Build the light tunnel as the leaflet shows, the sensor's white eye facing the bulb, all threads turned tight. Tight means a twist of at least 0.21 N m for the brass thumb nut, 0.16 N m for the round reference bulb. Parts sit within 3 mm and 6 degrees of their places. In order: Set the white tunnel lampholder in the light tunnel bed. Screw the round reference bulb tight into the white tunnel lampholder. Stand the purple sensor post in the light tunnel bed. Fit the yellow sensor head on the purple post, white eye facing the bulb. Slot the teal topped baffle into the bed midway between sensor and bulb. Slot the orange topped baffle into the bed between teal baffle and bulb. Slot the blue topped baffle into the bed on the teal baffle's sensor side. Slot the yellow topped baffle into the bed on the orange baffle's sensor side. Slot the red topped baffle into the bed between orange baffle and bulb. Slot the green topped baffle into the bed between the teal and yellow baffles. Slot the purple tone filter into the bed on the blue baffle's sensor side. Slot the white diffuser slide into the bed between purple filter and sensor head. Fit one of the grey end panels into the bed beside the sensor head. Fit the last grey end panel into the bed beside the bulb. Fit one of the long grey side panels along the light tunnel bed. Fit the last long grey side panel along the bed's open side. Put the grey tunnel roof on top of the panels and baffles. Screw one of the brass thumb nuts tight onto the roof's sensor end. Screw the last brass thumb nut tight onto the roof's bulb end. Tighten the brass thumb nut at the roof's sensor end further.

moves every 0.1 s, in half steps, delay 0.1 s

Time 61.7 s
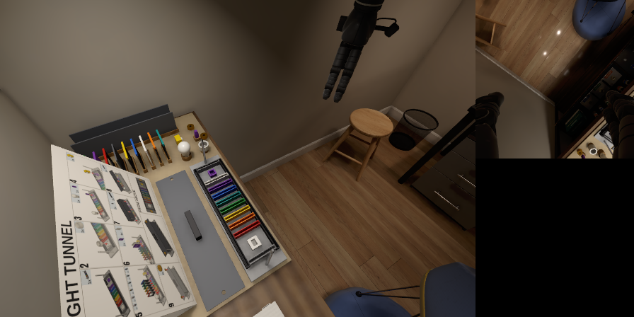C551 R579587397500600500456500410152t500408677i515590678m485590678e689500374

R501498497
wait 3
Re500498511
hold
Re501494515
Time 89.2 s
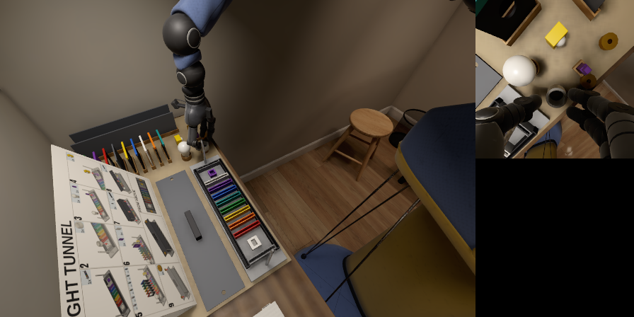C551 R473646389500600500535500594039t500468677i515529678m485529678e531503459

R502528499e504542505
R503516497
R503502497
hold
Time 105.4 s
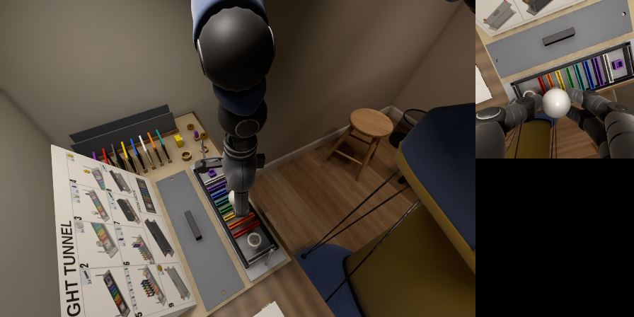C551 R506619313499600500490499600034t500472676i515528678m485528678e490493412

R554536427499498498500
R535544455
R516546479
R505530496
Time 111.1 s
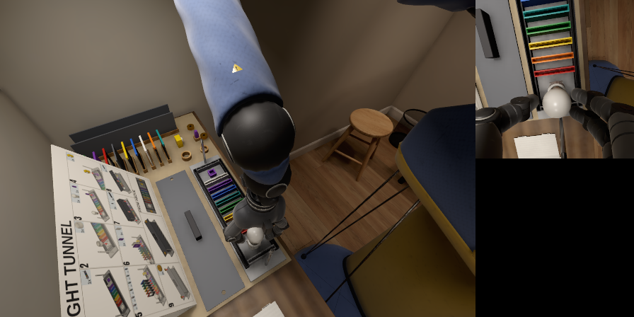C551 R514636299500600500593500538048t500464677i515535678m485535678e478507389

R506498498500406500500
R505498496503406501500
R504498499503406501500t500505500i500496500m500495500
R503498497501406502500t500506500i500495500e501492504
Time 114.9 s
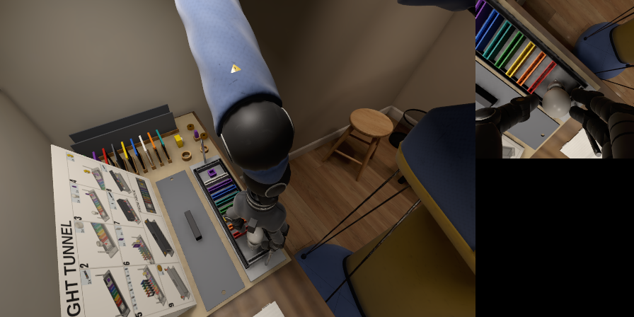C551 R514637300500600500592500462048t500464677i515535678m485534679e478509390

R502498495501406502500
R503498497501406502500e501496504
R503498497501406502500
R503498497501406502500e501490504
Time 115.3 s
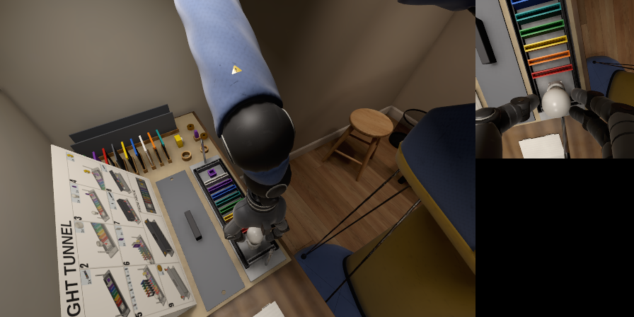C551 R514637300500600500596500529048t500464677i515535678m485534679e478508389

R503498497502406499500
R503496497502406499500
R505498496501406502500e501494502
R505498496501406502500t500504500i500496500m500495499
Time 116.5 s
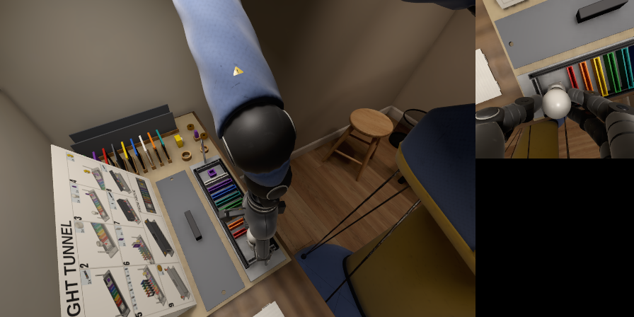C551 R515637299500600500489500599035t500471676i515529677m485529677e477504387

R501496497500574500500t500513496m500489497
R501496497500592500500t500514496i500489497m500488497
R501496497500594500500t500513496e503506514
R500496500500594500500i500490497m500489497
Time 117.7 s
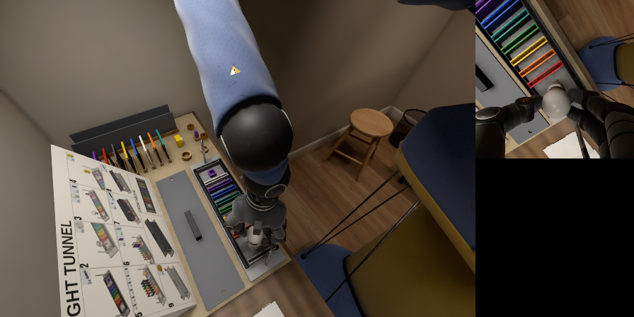C551 R514637300500600500597500475034t500472676i515528677m485528678e478508390

Rt500499500i500501500m500501500
Rt500498500i500502500m500502500
R503496497500500500500t500497500i500503500m500503500
Rt500496500i500504500m500504500
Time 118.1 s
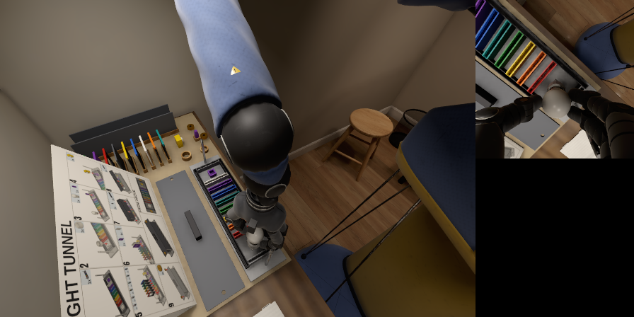C551 R514637300500600500591500460038t500470676i515530678m485530678e478509390

R504498499
Rt500497500
hold
Rt500498500i500501500
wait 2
R501498497500462500500e503494508
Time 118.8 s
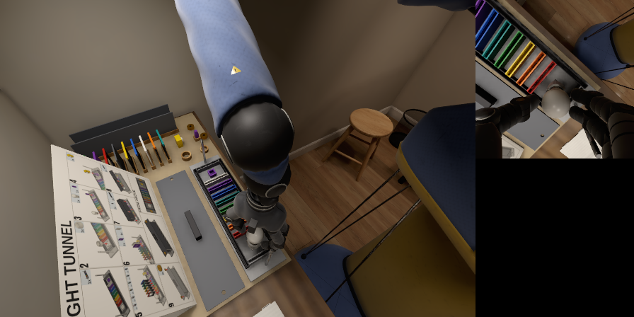C551 R514637300500600500591500459047t500464676i515534678m485534678e478509390

R501498496500422500500
R502498495501406502500m500501500
R503496497501406502500e501492504
R503498497501406502500
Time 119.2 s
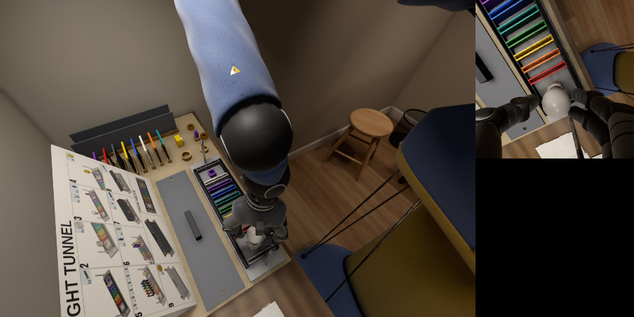C551 R514637300500600500600500504048t500464676i515534678m485534678e478508390

R503498497501406502500e501490504
R505498496502406499500
R503496497502406499500
R505498496501406502500e501492502
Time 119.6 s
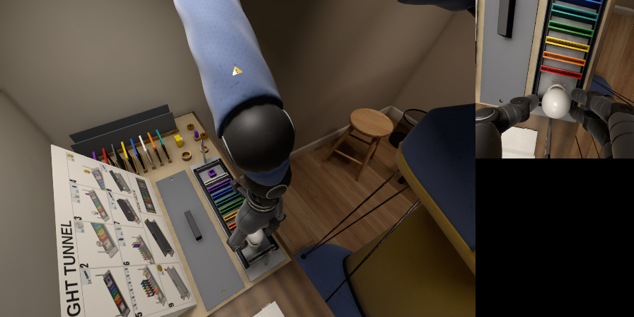C551 R515637299500600500574500567048t500464676i515534678m485535678e478506388

R506498498501408502500t500503500i500496500m500496500
R506498498500408500500t500504500m500495500
R504498499500412500500i500496500m500495500
R502498499500444500500t500504500i500496500m500495500
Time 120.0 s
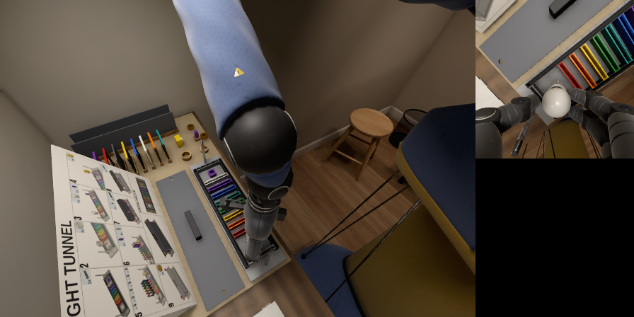C551 R515637299500600500514500599043t500466676i515532678m485532678e477505387

Rt500504500i500496500e502492506
Rt500502500i500498500
R503496497501500502500t500507498i500495499m500494498
Rt500513496i500490497m500490497
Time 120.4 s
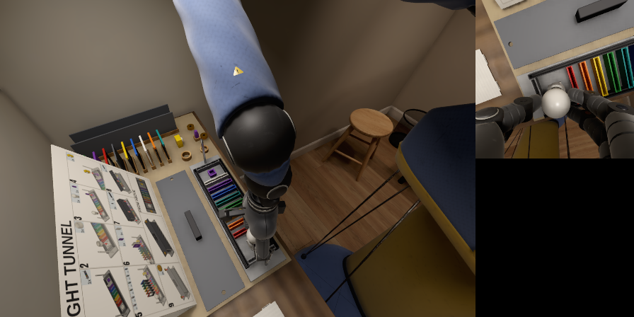C551 R515637299500600500490500599037t500469676i515529678m485529678e477504387

Rt500513496m500489497
R502496499500506500500t500514496i500488497m500487497
R502496499500540500500m500488497
R501498497500574500500i500489497
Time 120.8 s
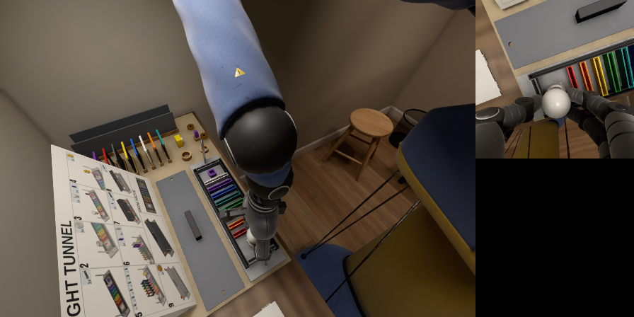C551 R515637299500600500491500600034t500471676i515528678m485527678e477504386

R499498498499590498500t500513496i500490497m500490497
R499496498499594498500t500512497i500491498e505508515
R500498500500596500500t500511497i500492498m500491497
R502498499500594500500
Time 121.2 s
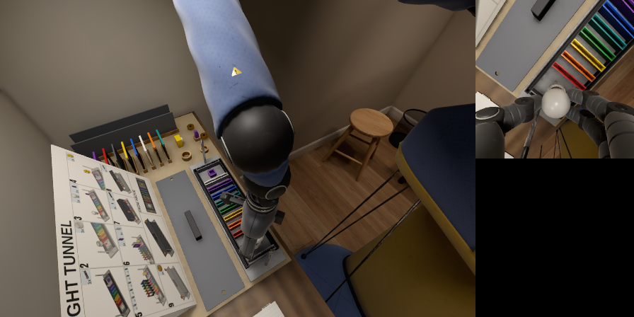C551 R515637299500600500550500587034t500471676i515528678m485527678e478506388

R502498499500594500500t500510497m500491498e504506516
R502498499500594500500
R502498499500594500500i500493498m500492498
R502498499500594500500t500509497e505512513
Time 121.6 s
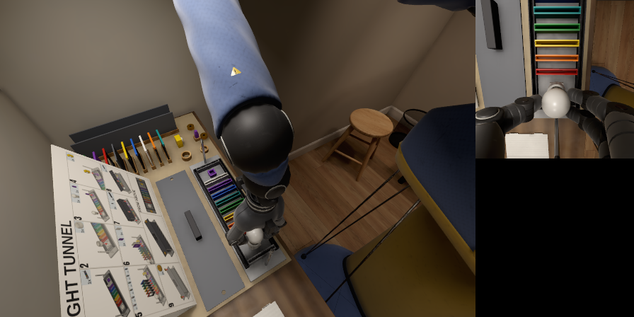C551 R514637300500600500594500535034t500471676i515528678m485527678e478507389

R502498499500594500500
R503496501500588500500t500507498i500495499m500494498e504506516
R502498499498556501500t500502500i500498500m500498500
R503498497t500499500i500501500m500501500
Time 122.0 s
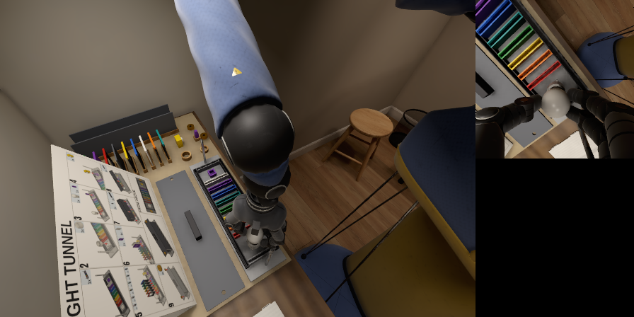C551 R514637300500600500595500468035t500471676i515528678m485527678e478509390

Rt500498500i500502500m500502500
Rt500497500i500504500m500504500
Rt500496500i500505500m500505500
Rt500496500m500505500
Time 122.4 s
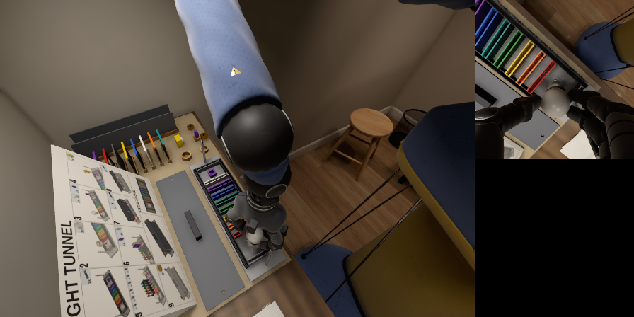C551 R514638300500600500591500459039t500468676i515530678m485530678e478510390

hold
hold
hold
hold
R501498497502462499500
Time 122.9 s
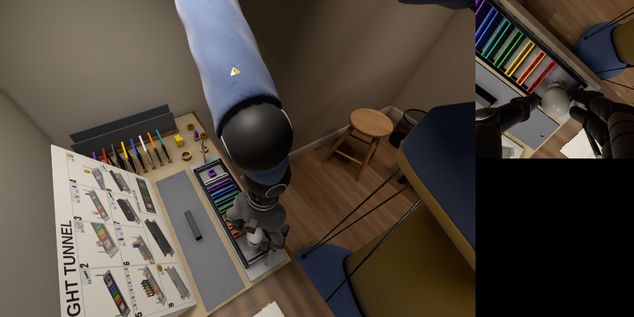C551 R514637300500600500591500460048t500464676i515534678m485534678e478510390

R501498497502422499500e501490504
R503498497500408500500
R503496497501406502500
R503496497501406502500e501490502
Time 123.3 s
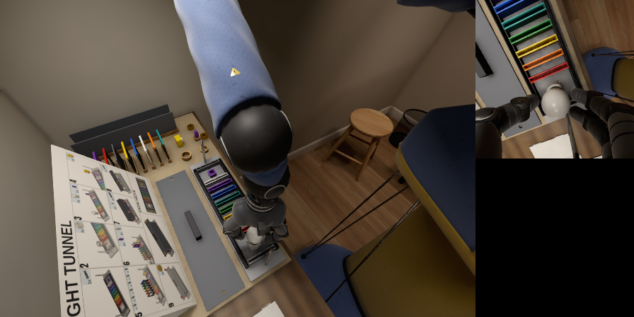C551 R514638300500600500599500512048t500464676i515534678m485534678e478508390

R505498496501406502500
R505498496500406500500
R505498496502406499500e500492500
R503498497501406502500
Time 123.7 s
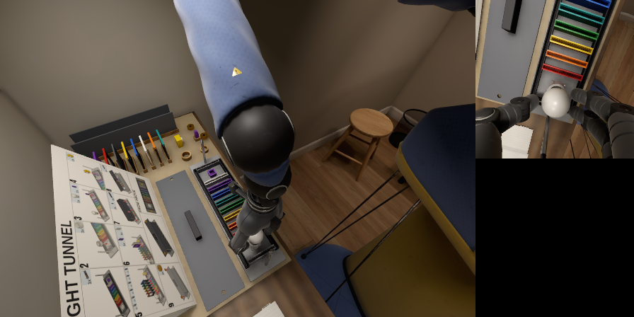C551 R515637299500600500568500573048t500464676i515534678m485534678e478507388

R503498497501406502500t500504500i500496500m500495499
R506498498500406500500i500495500m500494499e503494508
R504498499500412500500t500504500i500495500
R504498499501446502500t500504500i500496500m500496500
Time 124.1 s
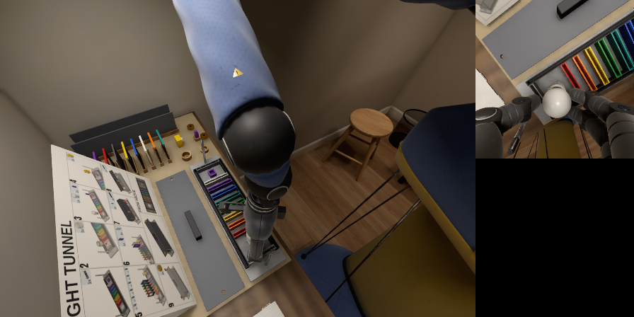C551 R515637299500600500505500600041t500467676i515531678m485530678e477505387

R504498499501480502500t500501500i500499500m500499500
Rt500505498i500496498m500497499
Rt500510497i500492497m500493498
R501496497500508500500t500512496i500490497m500492497
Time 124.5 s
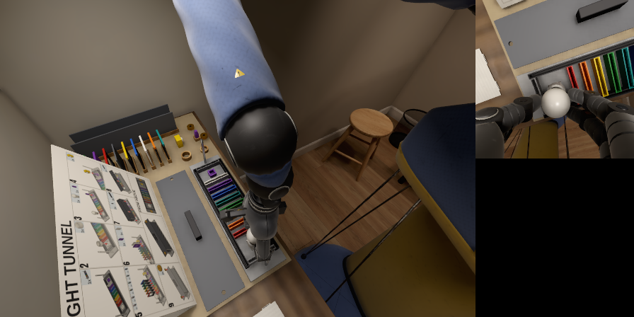C551 R515638299500600500489500599037t500470676i515529678m485528677e477504386

R501496497500540500500t500512497i500490498m500491498
R499496498499574498500t500512497i500490498m500491498e505504513
R499496498499592498500t500513496i500489497m500490497
R502496499500594500500t500513496i500488497m500489497
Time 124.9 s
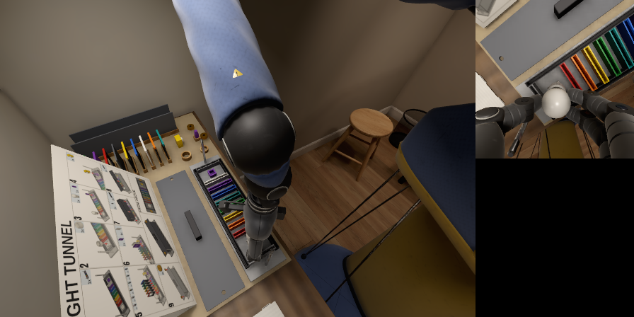C551 R515638299500600500525500597034t500471676i515528678m485528677e477505387

R502496499500594500500t500514496
R502496499500594500500e504510511
R502496499500594500500
R502496499500594500500e504504511
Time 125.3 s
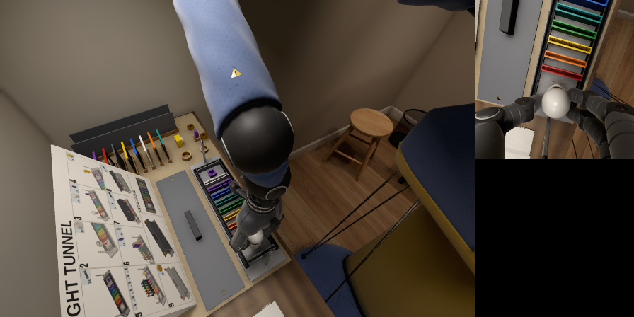C551 R515638299500600500582500558034t500471676i515528678m485527677e478507388

R502496499500594500500t500512496i500489497m500490497
R502496499500594500500
R502498499497594499500i500490498m500491498e502508518
R503496501497588499500t500509497i500492498m500493498
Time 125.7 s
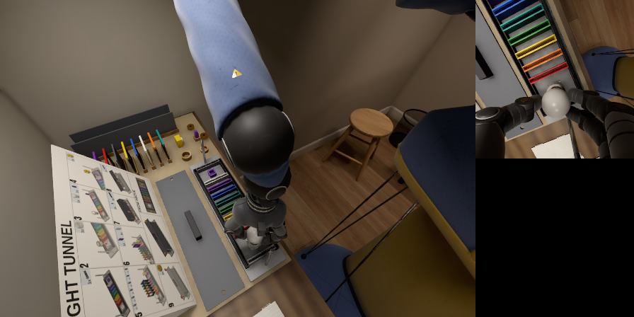C551 R514638300500600500600500492034t500471676i515528678m485527677e478509389

R502496499500556500500t500503499i500497499m500498499
R504496499500522500500t500499500i500501500m500501500
R503496497t500498500i500502500m500502500
Rt500497500i500503500m500503500
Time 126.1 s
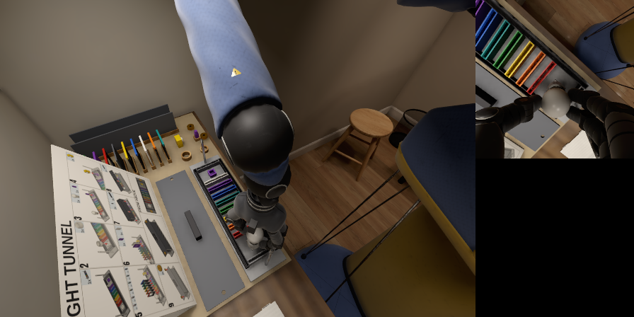C551 R515638300500600500591500459037t500469676i515529678m485529678e478509390

Rt500496500i500504500m500504500
hold
Ri500503500m500503500
Rt500499500m500502500
Rt500499500
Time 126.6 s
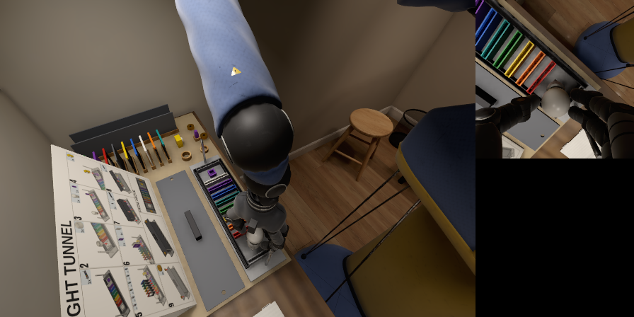C551 R514638300500600500591500459046t500465676i515534678m485533678e478509390

Rm500501500
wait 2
R501498497500460500500
R501498497503422501500e500496500
R503498497503406501500
R502498495500406500500e502492499
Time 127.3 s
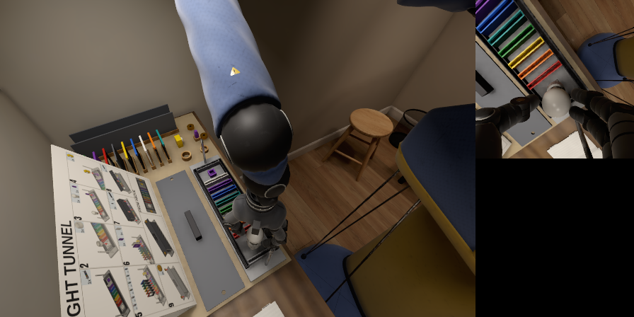C551 R514638300500600500599500486047t500465676i515534678m485534678e478509390

R502498495500406500500
R503498497501406502500
R505498496501406502500e500494500
R506498498500406500500
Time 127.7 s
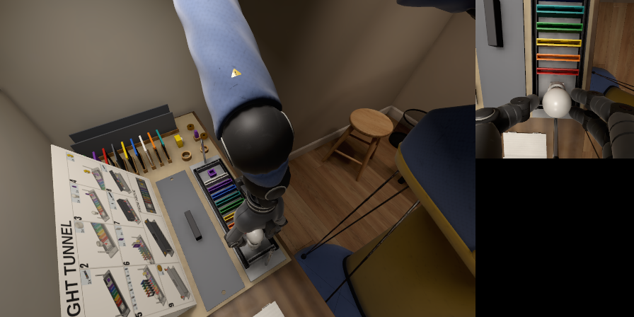C551 R514638299500600500585500553047t500465676i515534678m485534678e478508388

R503496497500406500500e503490501
R504498499501406502500t500503500i500496500m500496500
R506498498501406502500t500504500i500495500m500495500
R506498498502412499500i500495500e501494502
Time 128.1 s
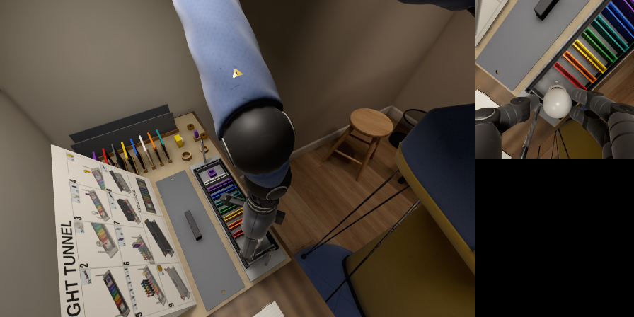C551 R515638299500600500531500595046t500465676i515534678m485534678e477505387

R504498499502444499500t500504500i500495500m500496500
R501496497500480500500t500499500i500499500m500499500
Rt500503499i500497499m500497499
Rt500509498i500493498m500493498
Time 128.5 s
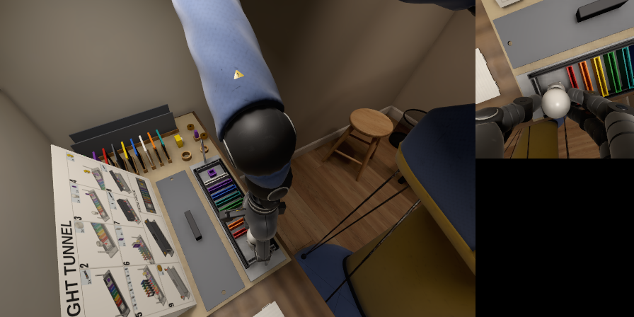C551 R515638299500600500489500599038t500469676i515529678m485529678e477504386

R501498497500506500500t500515495i500488496m500488496
R501498497500540500500t500517495i500487496m500487496
R501498497500578500500t500517495i500486496m500485496
R501498497500594500500m500486496e503508514
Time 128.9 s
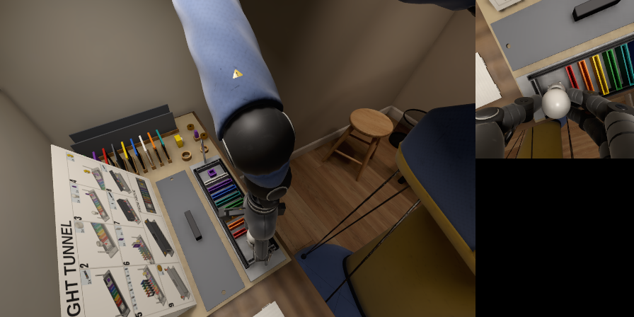C551 R515638299500600500501500600034t500471675i515527677m485528677e477505387

R500498500500598500500t500516495
R500498500500598500500t500515495i500487496e504508511
R502498499500598500500t500514496i500488497m500487497
R502498499500598500500i500489497m500488497
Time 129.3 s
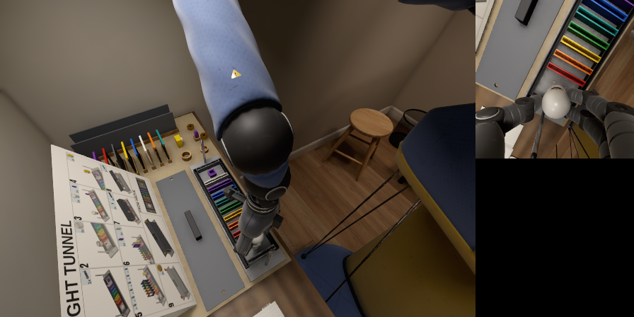C551 R515638299500600500566500575034t500471676i515527677m485528677e478507388

R502498499500594500500t500513496e504508516
R502498499500574500500m500489497
R502498499500554500500t500512497i500490498
R504496499500546500500
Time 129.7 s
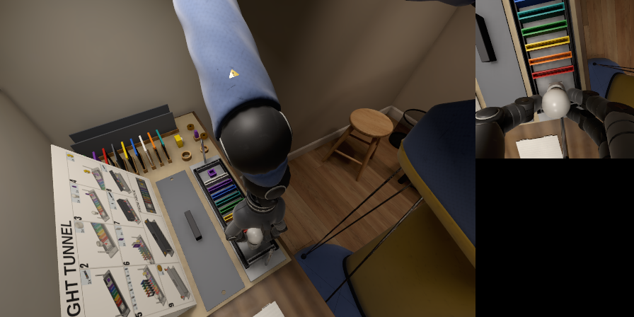C551 R514638300500600500598500519034t500471676i515527677m485528678e478508389

R502498499500544500500t500511497i500491498m500490497e507502512
R502498499500544500500
R502496499500544500500t500510497i500492498m500491498
R502498499499542498500i500493498
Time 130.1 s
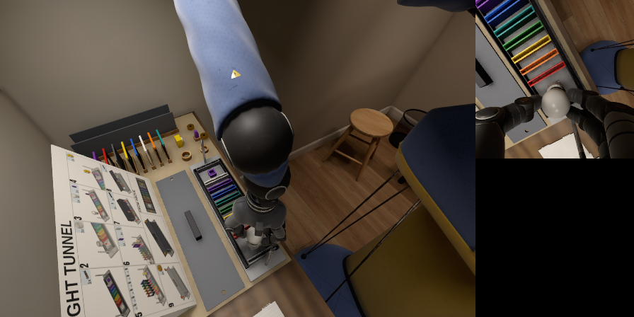C551 R514638300500600500599500486034t500471676i515527678m485527678e478509389

R504498499499540498500
R504498499500526500500t500509497m500492497
hold
R503498497500498500500i500494498
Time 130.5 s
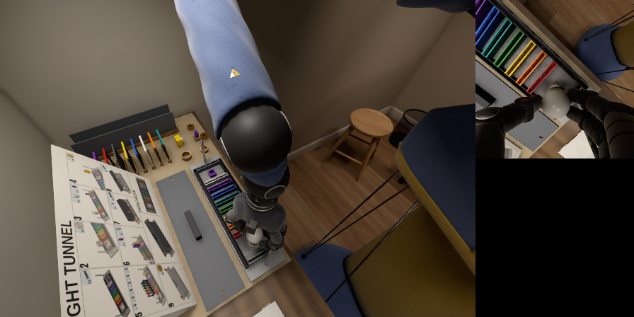C551 R514638300500600500592500461034t500471676i515527678m485528678e478510390

R501498497500498500500t500509498m500492498
hold
hold
hold
Rt500507498i500495499m500493498
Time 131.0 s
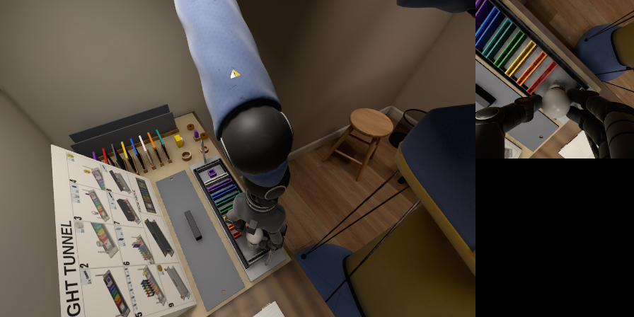C551 R514638300500600500592500462035t500471676i515528678m485528678e478510390

Rt500503499i500498499m500497499
Rt500499500i500501500m500501500
Rt500498500i500502500m500502500
Rt500497500i500503500m500503500
Rt500496500i500504500m500504500
Ri500504500
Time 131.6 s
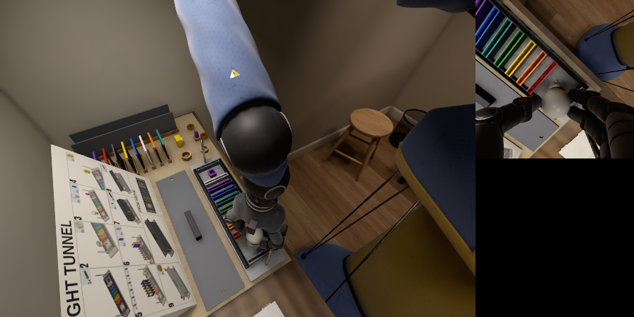C551 R514638300500600500592500461040t500468676i515530678m485531678e478510390

Rm500503500
Ri500502500
Rt500499500
Ri500501500
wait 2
Rt500504500i500495500m500495500
hold
Rm500495500
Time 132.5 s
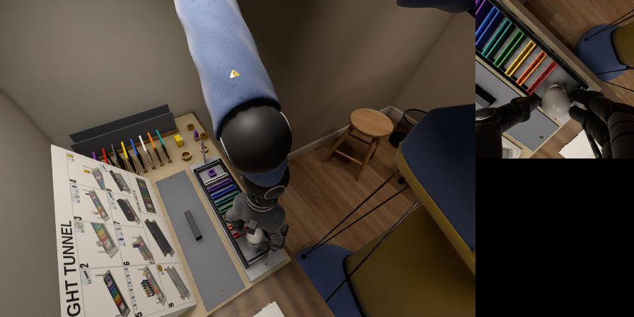C551 R514638300500600500592500461044t500466676i515532678m485532678e478510390

Rt500504500i500496500m500496500
Rt500501500i500499500m500498500
Rt500507498i500495498m500494498
Rt500513496i500490497m500490497
Rt500514496i500489497m500489497
R504496499t500514496i500489497m500488497
Rt500514496
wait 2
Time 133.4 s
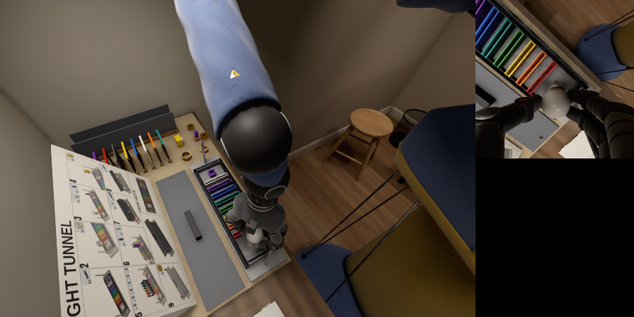C551 R514638300500600500592500461034t500471676i515528677m485527678e478510390

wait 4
R504496501
R507496502
hold
hold
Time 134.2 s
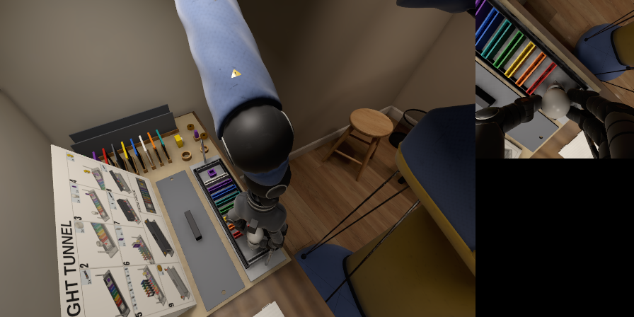C551 R515638301500600500592500461034t500471676i515528677m485527678e478510390

hold
Rt500507498i500495499m500494499
Rt500501500i500500501m500500501
Rt500498500i500501500m500501500
Rt500497500i500502500m500503500
Rt500496500i500504499m500504499
hold
Rm500503500
